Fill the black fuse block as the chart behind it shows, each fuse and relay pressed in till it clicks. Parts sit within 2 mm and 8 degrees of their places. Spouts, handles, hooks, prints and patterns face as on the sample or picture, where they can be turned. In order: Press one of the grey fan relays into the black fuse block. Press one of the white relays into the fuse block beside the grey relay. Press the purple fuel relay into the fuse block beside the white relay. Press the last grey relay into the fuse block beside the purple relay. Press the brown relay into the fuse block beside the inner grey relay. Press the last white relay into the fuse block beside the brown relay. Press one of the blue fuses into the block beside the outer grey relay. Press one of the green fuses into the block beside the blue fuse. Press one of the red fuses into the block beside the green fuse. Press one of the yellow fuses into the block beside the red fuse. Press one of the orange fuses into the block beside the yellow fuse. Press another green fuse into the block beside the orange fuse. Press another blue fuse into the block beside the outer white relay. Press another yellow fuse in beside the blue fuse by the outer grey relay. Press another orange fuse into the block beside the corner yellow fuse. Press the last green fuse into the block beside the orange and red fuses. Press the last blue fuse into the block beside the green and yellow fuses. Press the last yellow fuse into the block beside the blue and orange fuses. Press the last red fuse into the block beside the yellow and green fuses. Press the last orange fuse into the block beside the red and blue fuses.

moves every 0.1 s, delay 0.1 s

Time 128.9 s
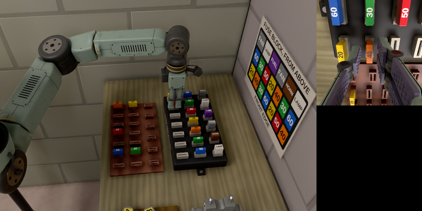C547 R515685428500600500510500401024e426638427

R488475484
R480486471
R474497462e479498504
R471500458
R471502459
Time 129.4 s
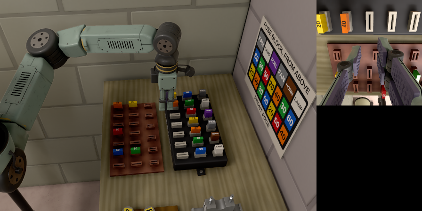C547 R504678412500600501510501401024e417634428

R472504459
R471506459
R472508460
R474511462
R477514467
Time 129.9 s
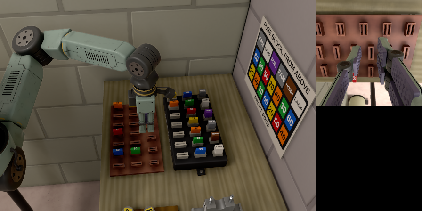C547 R489681392500600501510501401024e408633429

R482515474
R488515482
R494513490
R497509495
R499504499
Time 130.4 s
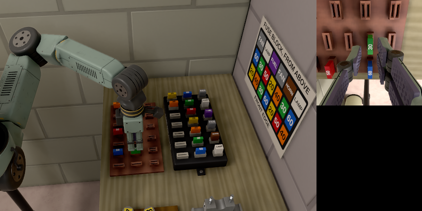C547 R484688383500600500510500401024e407634430

hold
hold
hold
R500513499
R500524499500500500476
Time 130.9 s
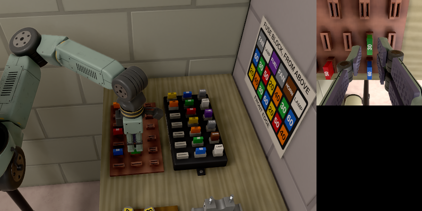C547 R484690383500600500510500401024e407635430

R501521500
R500509500
R500502500
hold
hold
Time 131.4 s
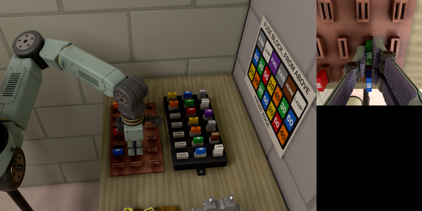C547 R484696383500600500510500401008e407638431

hold
hold
R500499500
R500492500
R501484501
R506477506
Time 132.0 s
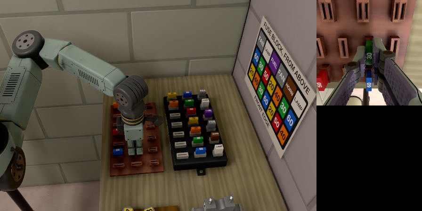C547 R484694383500600500510500401008e407636430

R512474513
R521478522
R528483530
R532489535
R533492536
